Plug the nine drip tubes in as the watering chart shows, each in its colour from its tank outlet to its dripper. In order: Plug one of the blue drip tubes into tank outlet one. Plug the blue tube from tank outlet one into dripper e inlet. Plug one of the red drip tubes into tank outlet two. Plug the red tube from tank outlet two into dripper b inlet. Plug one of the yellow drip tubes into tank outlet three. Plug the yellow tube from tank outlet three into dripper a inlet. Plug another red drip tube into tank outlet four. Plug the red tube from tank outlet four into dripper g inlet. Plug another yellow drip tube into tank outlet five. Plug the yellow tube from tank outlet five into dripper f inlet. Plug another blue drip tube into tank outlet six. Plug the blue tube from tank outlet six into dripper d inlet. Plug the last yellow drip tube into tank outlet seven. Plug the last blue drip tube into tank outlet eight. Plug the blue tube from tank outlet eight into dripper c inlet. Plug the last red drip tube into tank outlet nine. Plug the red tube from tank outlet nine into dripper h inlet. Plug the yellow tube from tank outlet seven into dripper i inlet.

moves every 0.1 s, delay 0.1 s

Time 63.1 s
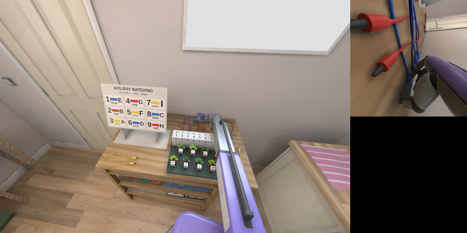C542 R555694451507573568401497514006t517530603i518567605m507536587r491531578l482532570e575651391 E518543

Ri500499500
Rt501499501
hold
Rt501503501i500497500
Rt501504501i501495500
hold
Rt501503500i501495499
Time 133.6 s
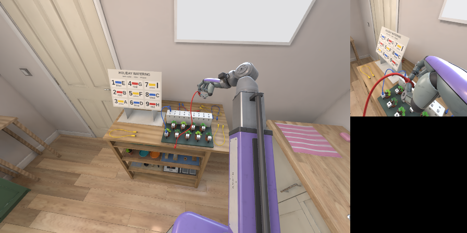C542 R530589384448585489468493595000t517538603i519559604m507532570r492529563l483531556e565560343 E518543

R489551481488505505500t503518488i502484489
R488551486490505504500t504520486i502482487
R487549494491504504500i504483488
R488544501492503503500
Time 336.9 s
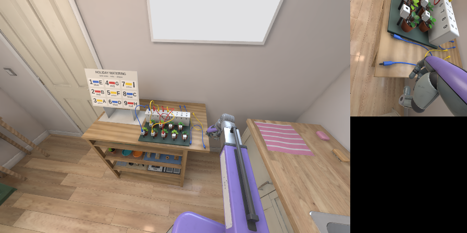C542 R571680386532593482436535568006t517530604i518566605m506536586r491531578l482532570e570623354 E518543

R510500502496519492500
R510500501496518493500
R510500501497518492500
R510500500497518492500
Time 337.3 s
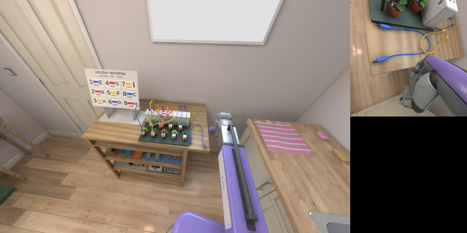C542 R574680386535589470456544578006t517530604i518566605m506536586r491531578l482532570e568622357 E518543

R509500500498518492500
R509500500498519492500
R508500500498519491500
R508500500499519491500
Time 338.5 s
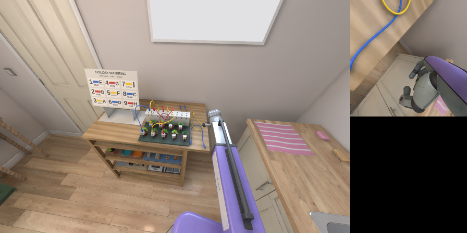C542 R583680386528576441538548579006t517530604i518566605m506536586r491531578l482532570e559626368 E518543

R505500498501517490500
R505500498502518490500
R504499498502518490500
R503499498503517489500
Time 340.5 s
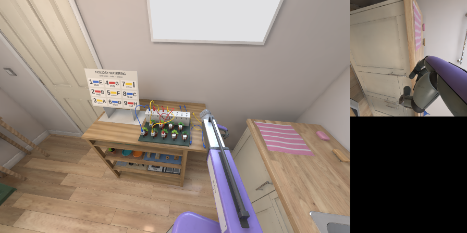C542 R586681383511573433599496511006t517530604i518566605m506536586r491531578l482532570e553639386 E518543

B493512500
B487524500
R497498498 B481535500
B477541500
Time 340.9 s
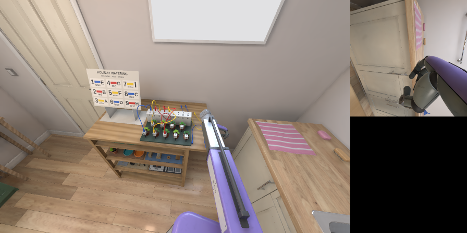C542 R586681383510573433599496511006t517530604i518566605m506536586r491531578l482532570e549639385 E518543

B476543500
B478541500
B482534500
B487523500
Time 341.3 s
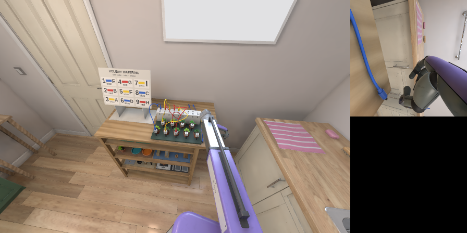C542 R586681383511573433599496511006t517530604i518566605m506536586r491531578l482532570e553639386 E518543

B494510500
hold
hold
hold
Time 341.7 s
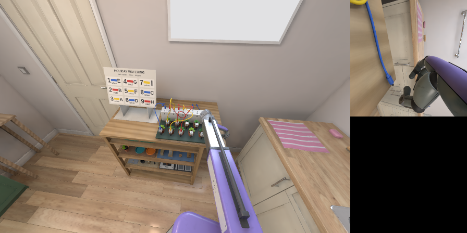C542 R587681383511573433599496511006t517530604i518566605m506536586r491531578l482532570e553639385 E518543

hold
hold
hold
R502515498
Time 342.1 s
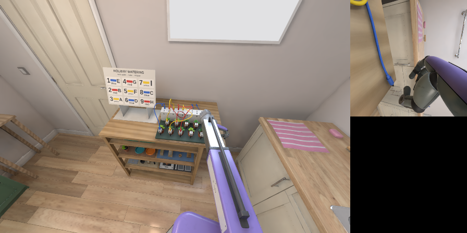C542 R586681383511573433599496511006t517530604i518566605m506536586r491531578l482532570e553639385 E518543

R503530498500499501500
R502532498
R501523499
R501516499
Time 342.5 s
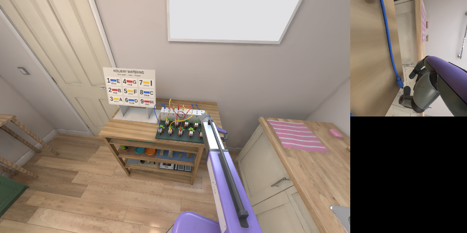C542 R587690382511573432599497512006t517530604i518566605m506536586r491531578l482532570e553647385 E518543

R501513499
hold
R501503499
Rt501503501i500497500
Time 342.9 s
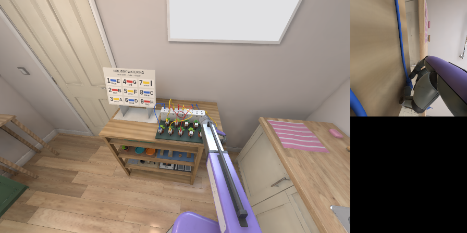C542 R587695383511573433599497512006t517530603i518566605m506536586r491531578l482532570e553651386 E518543

Rt501504501i501496500
hold
Ri500496500
Rt501502500i500496499
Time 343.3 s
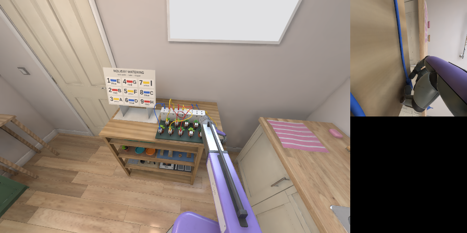C542 R587694383511573433599496512003t516533604i518565605m506536586r491531578l482532570e553651386 E518543

Ri501495499
Rt502502500
Rt501502500
Rt501503500
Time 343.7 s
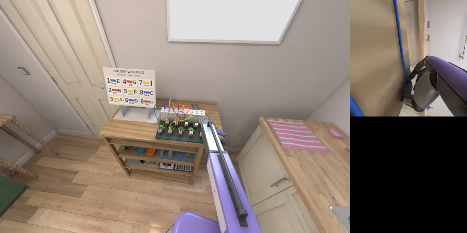C542 R587694383511573433599496512001t516534604i518565605m506536586r491531578l482532570e553651386 E518543

hold
hold
Rt501502500
hold
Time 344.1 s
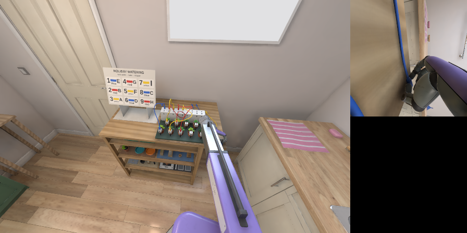C542 R587694383511573433599496512000t517537604i518564605m506536586r491531578l482532570e553651386 E518543

hold
Rt501502500i500500501
hold
hold
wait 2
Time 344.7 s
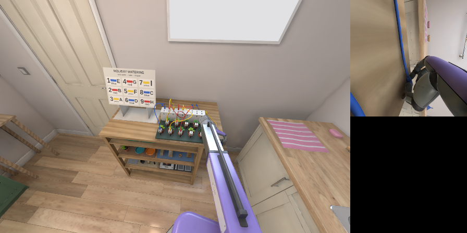C542 R587694383511573433599496512000t517539604i518565605m506536586r491531578l482532570e553651386 E518543

Rt501499500
Rt502505496i502492496m500499498r500499498l501500499
Rt502513491i503484491m500498496r500499496l501499496
Rt503518487i505479486m500498496l502499496
Rt503517489i504482489m500498496r500499496l502499496
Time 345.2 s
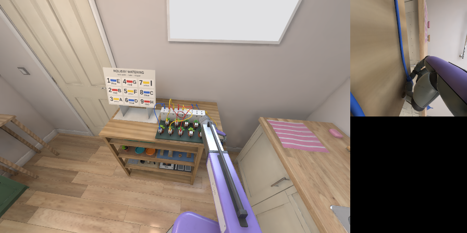C542 R587695383511573433599496512000t517540602i519562603m507534583r492531575l483531567e553651386 E518543

R499499499t504518488m500498496r500499496l502500496
R499495499i504482490m500499496r500499496l501499496
R500487499i504482489m500499496r500499496l501499496
R501478499t503516488i504484490m500499496r500499496l500499496
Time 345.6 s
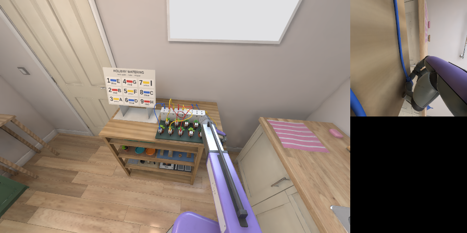C542 R587693382511573433599497512000t518540603i519562603m507533578r492529571l484530562e553649385 E518543

R501470499t502512491i503488494m500499496r500499496l500500497
R500464499t501508494i502492497m500499496r500499496l500500497
R498457501502497502500t501507494i501493497m500499496r500499496
R495450505505494507500m500500496r500500496l500501498
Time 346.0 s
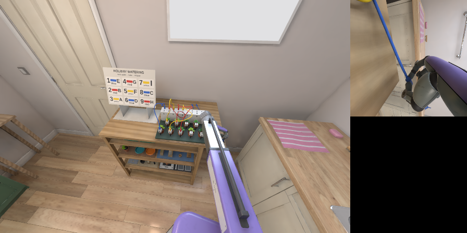C542 R587682383511573433599497513000t518540603i520562604m507532574r492528568l483530558e553642385 E518543

R492445508507491511500
R491444510509489513500t501510494i501491495
R491445510510488513500t502512492i502489493m500501499r500501498
R490445511510488514500t502514490i503487492
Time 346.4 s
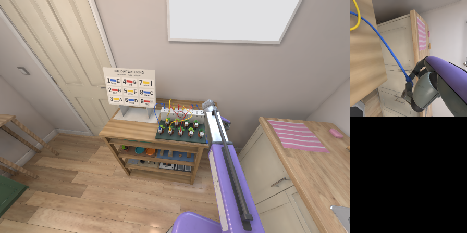C542 R583658387507582444595511528000t518539603i518562604m507532570r492528565l483531556e553613380 E518543

R490446511510489514500t502516489i503485491
R490446511510488514500t503518488i502484490
R491446510510488514500t503518487i500483489
R491445511510488514500t504520486i502482488
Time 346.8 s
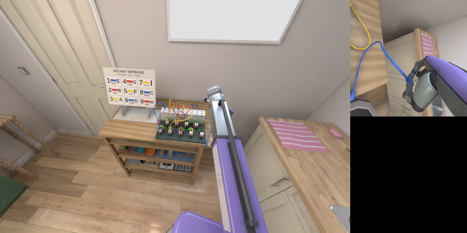C542 R579640392500589454588522543000t517540603i519561603m507533570r492529564l483531556e555596376 E518543

R491446511510489514500
R491446511510488514500
R491447511510488514500
R491447511510488514500
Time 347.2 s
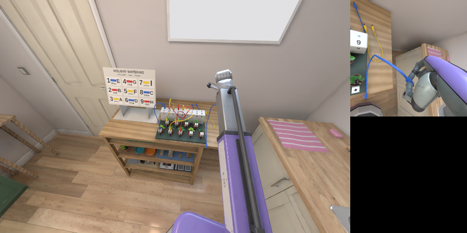C542 R574619398489593466574530560000t516540603i519561603m507533570r492529564l483531556e559574372 E518543

R491447511510489515500
R491447511510489515500t505520484
R492446511510488515500
R491446511510488514500
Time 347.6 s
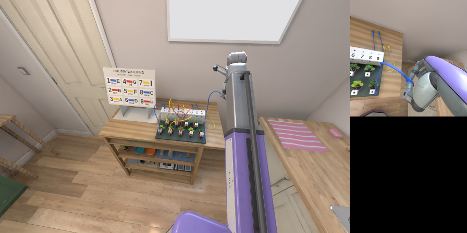C542 R569596404474594476554534577000t517540603i519561603m507533570r492529564l483531556e567551370 E518543

R492452510509489513500
R494461508507491511500
R496473505505494508500
hold
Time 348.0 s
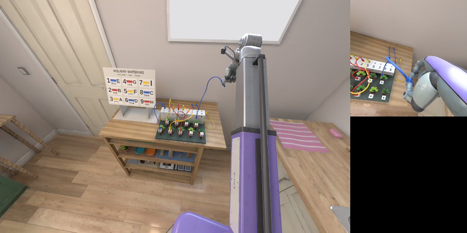C542 R566581407464591481540533586000t517540603i519561603m507533570r492529564l483531556e572540370 E518543

R500496499
hold
Rt504517487i502486492m500500499r500500498
Rt504513491i501490495m500499498l500500499
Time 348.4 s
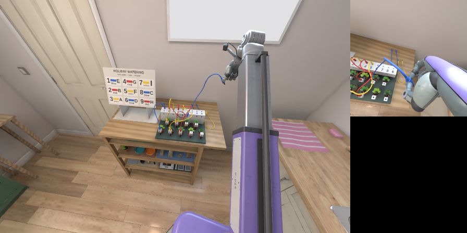C542 R566579408463591482538533586000t517540603i519561603m507533570r492529564l483531556e573538370 E518543

Rt503510493i500493497m500499499
Rl501500501
Rm500500501
hold
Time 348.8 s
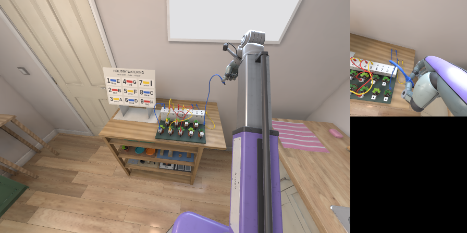C542 R566579408463591482538533586000t519540603i518562604m507532569r492529563l483531555e573538370 E518543

hold
hold
hold
hold
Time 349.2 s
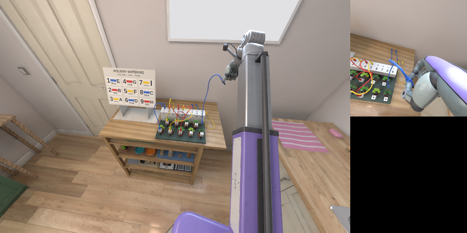C542 R566579408463591482538533586000t519539603i518562604m507532569r492529563l483531555e573538370 E518543

hold
hold
hold
hold
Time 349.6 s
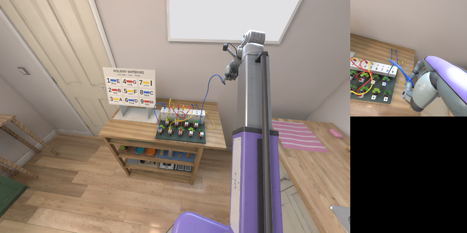C542 R566579408463591482538533586000t519539603i518562604m507532569r492529563l483531555e573538370 E518543

hold
hold
hold
hold
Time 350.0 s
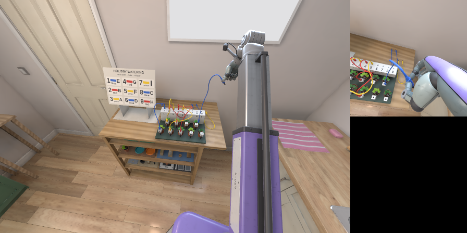C542 R566579408463591482538533586000t519539603i518562604m507532569r492529563l483531555e573538370 E518543

hold
hold
hold
hold
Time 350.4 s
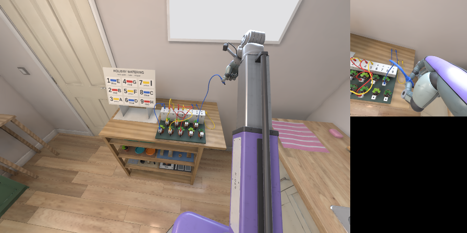C542 R566579408463591482538533586000t519539603i518562604m507532569r492529563l483531555e573538370 E518543

hold
hold
hold
hold
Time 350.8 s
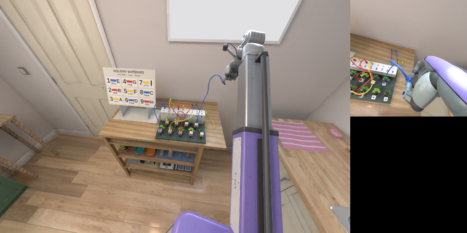C542 R566579408463591482538533586000t519539603i518562604m507532569r492529563l483531555e573538370 E518543

hold
hold
hold
R500495491503497502500
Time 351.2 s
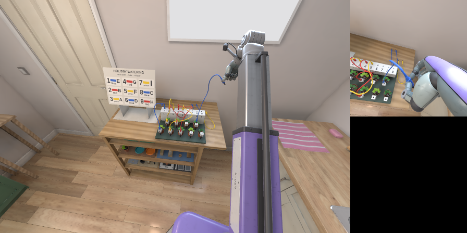C542 R566579408463591482538533586000t519539603i518562604m507532569r492529563l483531555e573538370 E518543

R498492483506494504500
R497490478507492505500
R497492478507492505500
R496498478507491505500
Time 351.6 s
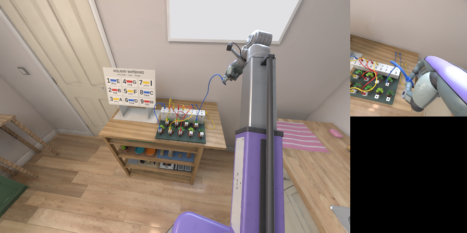C542 R564576401459590486528527592000t519539603i518562604m507532569r492529563l483531555e576538361 E518543

R495506476507490506500
R493514473506489508500
R493519472505488509500
R491524473505487509500t501511492i502491496m500501500
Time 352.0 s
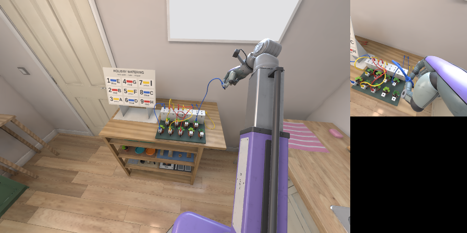C542 R561581392453587487512521597000t519539603i518562604m507532569r492529563l483531555e579546350 E518543

R491528474505487510500t501513491i502489495l500500502
R490535475504488510500l500500501
R490540478502489510500
R487547483501490509500t502515489i503487493
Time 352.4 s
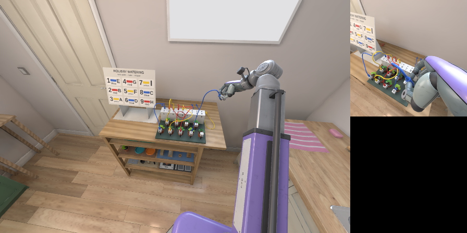C542 R557592383445582484496516599000t518540603i518562604m507533570r492529563l483531556e582558343 E518543

R486551489500492507500t502517487i503485491l501500501
R486552495499494506500t503519485i503483489
R486549502499495505500t504520484i502481487
R489540513500496504500
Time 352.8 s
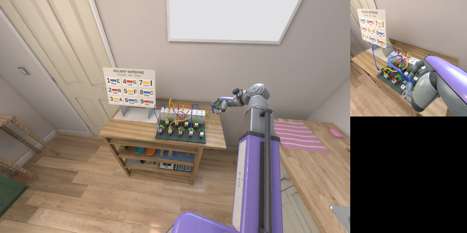C542 R551614380439576477483515597000t517540603i518561604m507533570r492529563l483531556e582583342 E518543

R491530522500497503500i504482488
R493524530500498502500
R492522533500499502500
R490522538500500502500
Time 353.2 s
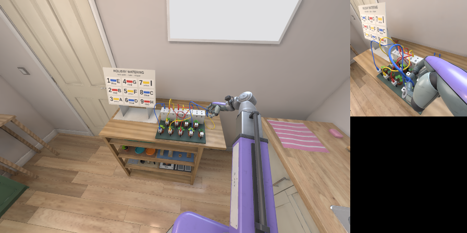C542 R547624389437574475479515597000t517540603i519561604m507533570r492529563l483531556e581591350 E518543

R489523542500501502500
R489521546500501502500
R489518548500501502500
R491516548500501502500
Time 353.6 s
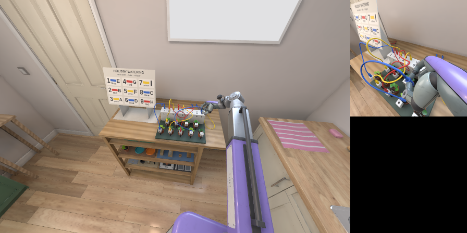C542 R542634409435571474478515596000t517540603i519561604m507533570r492529563l483531556e578600371 E518543

R492517545500501502500
R493519542500501502500
R492522540500501502500
R491525538500501502500
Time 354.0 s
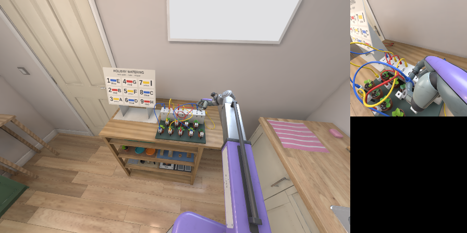C542 R539641424433569474478515596000t517540603i519561604m507533570r492529563l483531556e577606384 E518543

R491526535500501502500
R493521527
R496515519
R497511513
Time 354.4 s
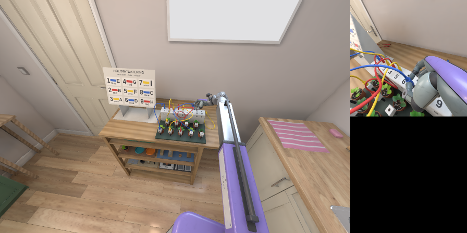C542 R536651437431567474478515596000t517540603i519561604m507533570r492529563l483531556e575615398 E518543

R498511512t504517486i503486492
R499510511t503513490i502490496m500499499l500500499
R499508509t502511492i501494498
R500505505i501493497l500500501
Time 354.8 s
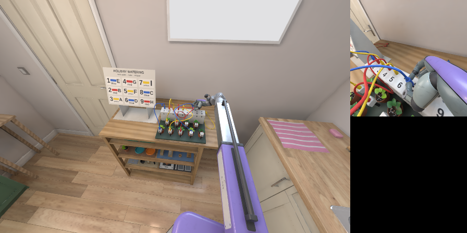C542 R535656443431568474479515596000t518540603i519562605m507532569r492529563l483531555e574620404 E518543

Rt502510492
R501499499
hold
hold
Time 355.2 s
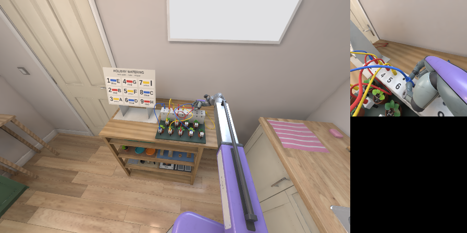C542 R535657444431568474479515597000t517540603i518562605m507532569r492529563l483531556e574621405 E518543

hold
Rt502510493m500501501l501500501
R501498498
R501498498500500501500
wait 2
R487500503501500500500
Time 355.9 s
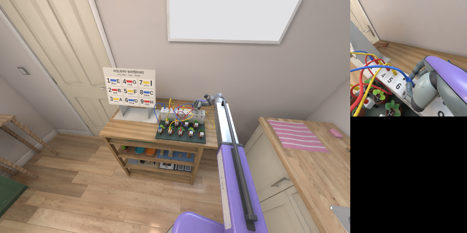C542 R535656444431567474479515597000t517540603i518562605m507533570r492529563l483531556e574621405 E518543

R474501507502499500500
R470503508
R477505506
R488505502
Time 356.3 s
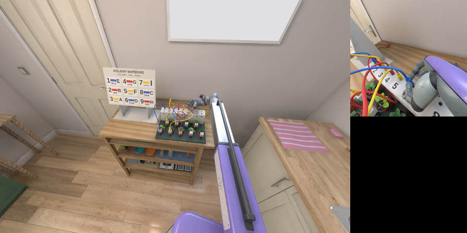C542 R525658447431568474478514596000t517540603i518562605m507533570r492529563l483531556e566623408 E518543

R496503500
R500502499
R501502499
R501502498
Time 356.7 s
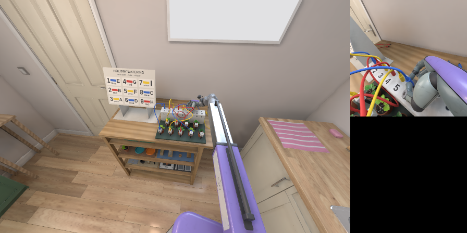C542 R524660447431568475478513597000t517540603i518562605m507533570r492529563l483531556e565624408 E518543

R501501498
R502500499
R504500499t502512492i502489494
R505500500t502511493i502490494
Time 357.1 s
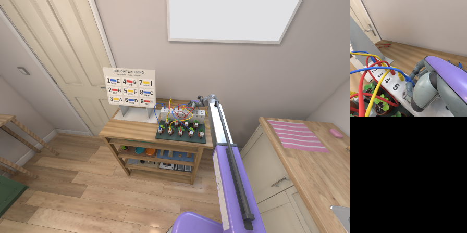C542 R524661447431568475478513597000t518540602i518562605m507533570r492529563l483531556e565625408 E518543

R505500500t502512492i502489494
R504500499t503514491i503488494
Rt503516489i503486492
R502499499t503518487i503484490
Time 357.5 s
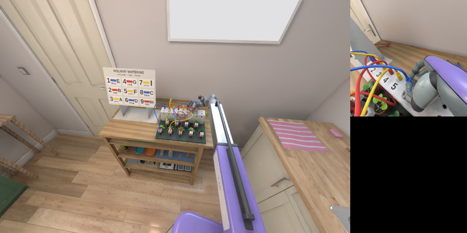C542 R525661447431568475478513597000t518540603i521561604m507533570r492529563l483531556e566625408 E518543

Rt503520485i501482488
Rt503521484
Rt504521484i504482488
hold
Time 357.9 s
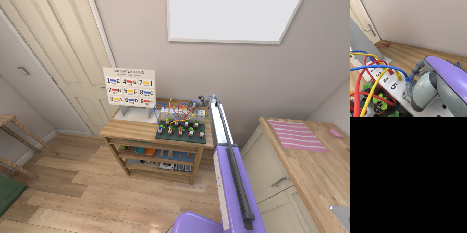C542 R525661448431568475478513597000t518540603i519561604m507533570r492529563l483531556e566625408 E518543

hold
hold
hold
hold
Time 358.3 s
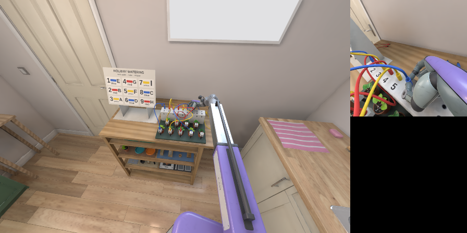C542 R525661448431568475478513597000t518540603i518561604m507533570r492529563l483531556e566625408 E518543

hold
R501500498
R501502498
R501503498
R501503498
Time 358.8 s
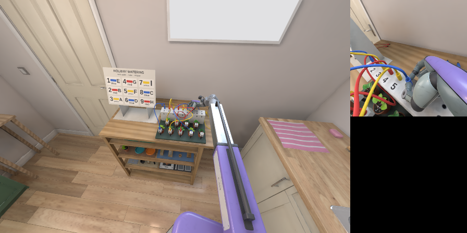C542 R526661448431568475478513597000t518540604i519561604m507533570r492529563l483531556e566626408 E518543

R500503498
hold
Rt503521482i504483489
hold
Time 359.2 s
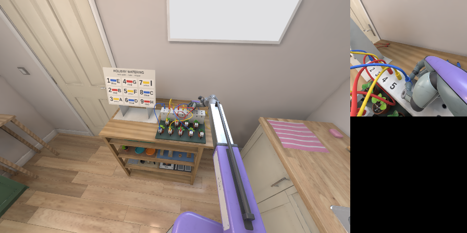C542 R525662448431568475478513597000t519540604i519561604m507533570r492529563l483531556e566626408 E518543

hold
hold
R500503498t503524478i505479486
R500505498t503525477i505478485
R500507498t503525476
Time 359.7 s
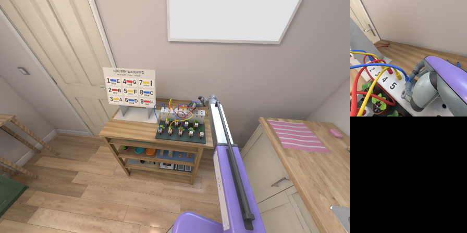C542 R525662448431568475478513597000t519540603i519561604m507533570r492529563l483531556e566626409 E518543

R500509498
R500511498
R500513498t502524479i505477481
hold
